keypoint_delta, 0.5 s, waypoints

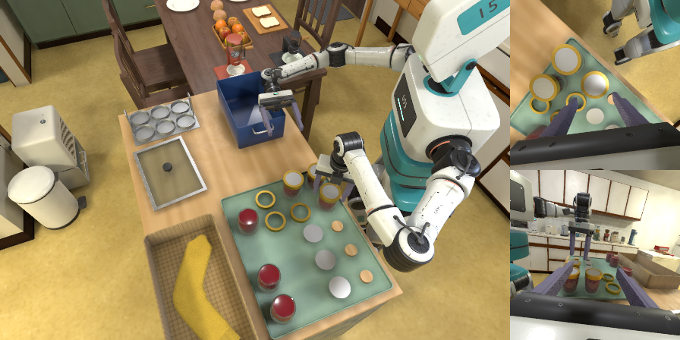R 114 885 799, 21 8 -97, -98 0 -21, 104. L 253 939 563, 0 100 1, 95 0 -32, 84. Base. Camera 1068, 0 82 57, 100 0 0

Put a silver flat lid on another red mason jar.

R500500500 L460544420487500590512500407 B500500500
